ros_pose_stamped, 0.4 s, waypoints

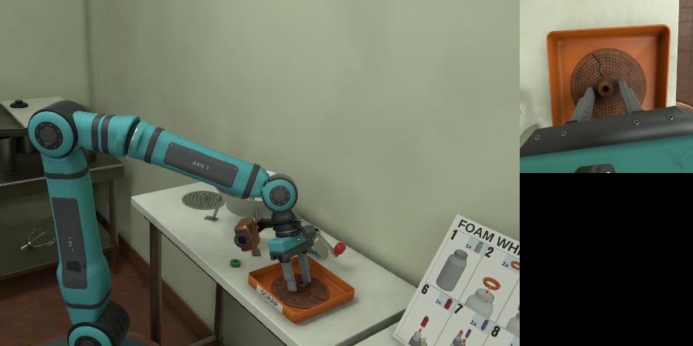R 528 -276 27, 19 -34 -92, -87 -49 0, 45. Camera 67 -1234 725, 31 88 -37, 95 -30 7
pose: {position: {x: 0.5280, y: -0.2765, z: 0.0268}, orientation: {x: 0.847, y: -0.493, z: 0.171, w: 0.099}}
gripper: {position: 0.0450}

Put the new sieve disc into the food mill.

pose: {position: {x: 0.5245, y: -0.2623, z: 0.0998}, orientation: {x: 0.850, y: -0.490, z: 0.169, w: 0.099}}
